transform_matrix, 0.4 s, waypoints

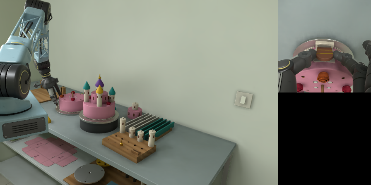R 408 668 80, 26 -8 -96, 32 95 1, 36, tips 0 -31 176, 30 95 176, 0 28 178, -30 95 176. Base. Camera -15 -955 658, 56 77 -29, 82 -57 6
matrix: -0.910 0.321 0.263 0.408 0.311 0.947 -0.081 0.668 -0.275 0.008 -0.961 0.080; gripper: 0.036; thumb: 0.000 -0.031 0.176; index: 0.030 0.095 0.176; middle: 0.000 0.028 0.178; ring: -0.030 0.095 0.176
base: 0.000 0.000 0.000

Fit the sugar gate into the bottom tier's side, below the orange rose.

matrix: -0.911 0.328 0.251 0.414 0.320 0.945 -0.071 0.665 -0.261 0.015 -0.965 0.075; gripper: 0.020; thumb: 0.000 -0.019 0.173; middle: 0.000 0.011 0.172
